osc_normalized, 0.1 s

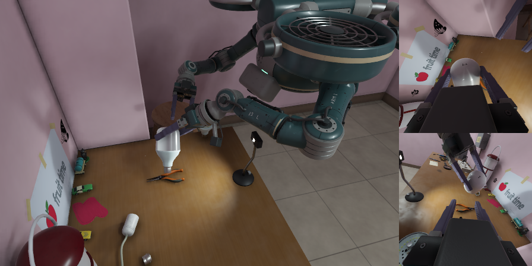R 418 19 153, 30 91 -29, 95 -24 22, 46. L 479 125 172, 68 -34 -64, -71 -50 -49, 68. Camera 537 726 678, -19 -74 -64, -97 25 0

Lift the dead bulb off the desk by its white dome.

[0.002, 0.020, 0.003, 0.014, -0.006, 0.016, -0.15, -0.072, -0.046, 0.072, -0.110, -0.011, -0.032, -0.46]
